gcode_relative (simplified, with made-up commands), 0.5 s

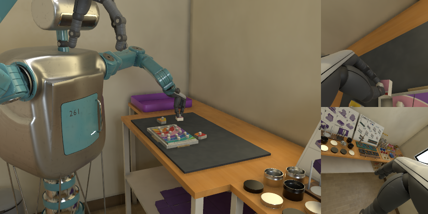R 467 -322 474, 0 0 -100, 100 0 0, 96, tips 15 -12 123, 21 106 124, 4 106 125. L 340 494 93, 1 0 -100, -29 -96 -1, 3, tips 15 -34 125, 16 -57 126, 7 -45 62. Base. Camera 810 -779 496, -40 88 -26, 91 41 0

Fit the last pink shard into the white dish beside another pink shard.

T2 G91 G1 X-24.4 Y-5.3 Z-21.7 A0.1 B0.2 C7.5 S0.0
